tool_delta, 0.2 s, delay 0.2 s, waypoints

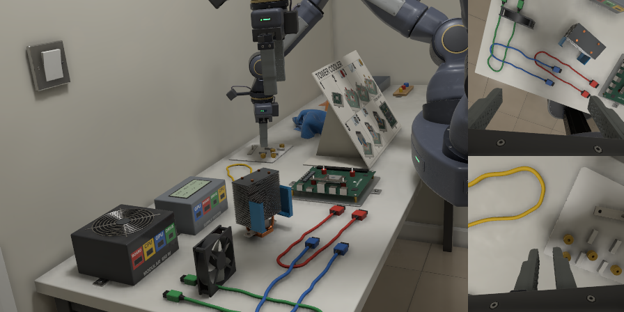R 45 432 1455, -4 100 2, -1 -2 100, 17. L 56 157 890, 0 100 0, 20 0 98, 110. Base. Camera 500, -3 31 95, 100 10 0

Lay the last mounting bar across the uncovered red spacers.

R524605508498508542500 B500500500
